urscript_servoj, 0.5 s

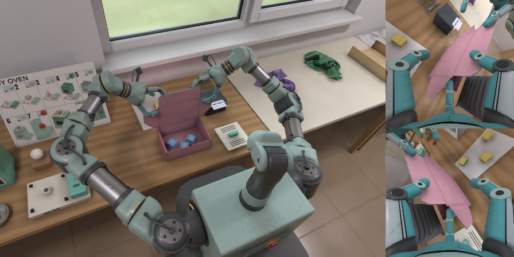R joints 80 36 -53 79 -98 96 -90, 587 -104 231, 7 78 -62, 27 -61 -74, 87, tips 0 -52 147, 44 26 147, -44 26 147. L joints 100 37 -91 77 -64 74 -96, 591 75 231, 4 -78 -62, -30 -60 74, 86, tips 0 51 146, 44 -26 147, -45 -26 146. Torso joints 269. Base. Camera -146 282 975, 56 -29 -77, -40 -92 6
servoj([1.3956, 0.6328, -0.9308, 1.3867, -1.7132, 1.6766, -1.5757]) # right
rq_move(99) # right
set_thumb([0.000, -0.052, 0.147]) # right
set_index([0.044, 0.026, 0.147]) # right
set_middle([-0.044, 0.026, 0.147]) # right
servoj([1.7435, 0.6474, -1.5898, 1.3366, -1.1138, 1.2921, -1.6680]) # left
rq_move(100) # left
set_thumb([0.000, 0.051, 0.146]) # left
set_index([0.044, -0.026, 0.147]) # left
set_middle([-0.045, -0.026, 0.146]) # left
set_torso([0.269])
set_base([0.000, 0.000, 0.0000])

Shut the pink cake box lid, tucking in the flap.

servoj([1.3976, 0.6769, -0.9416, 1.5586, -1.7277, 1.6467, -1.8606]) # right
set_thumb([0.000, -0.051, 0.147]) # right
set_index([0.045, 0.026, 0.146]) # right
set_middle([-0.045, 0.026, 0.146]) # right
servoj([1.7729, 0.6963, -1.5861, 1.5114, -1.1759, 1.2373, -1.9437]) # left
rq_move(99) # left
set_index([0.045, -0.026, 0.146]) # left
set_middle([-0.044, -0.025, 0.146]) # left
set_base([0.000, 0.000, 0.0005])
